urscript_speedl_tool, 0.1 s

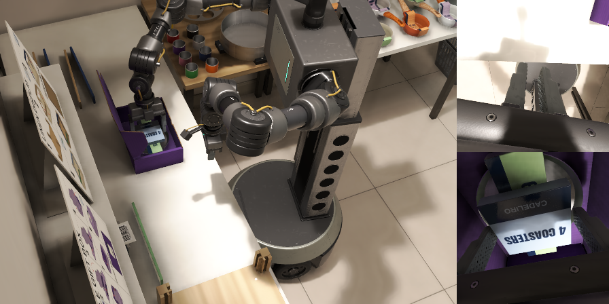R -182 1622 1333, 9 97 -24, 93 0 36, 98. L 32 1488 1143, 0 100 0, -21 0 98, 16. Base. Camera 1675, 5 79 61, 100 -6 0

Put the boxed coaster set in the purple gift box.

speedl(in_tool([0.000, 0.000, 0.000, 0.00, 0.00, 0.00]), a=5) # right
rq_move(13) # right
speedl(in_tool([0.000, 0.000, 0.000, 0.00, 0.00, 0.00]), a=5) # left
rq_move(218) # left
set_base([0.000, 0.000, 0.00])
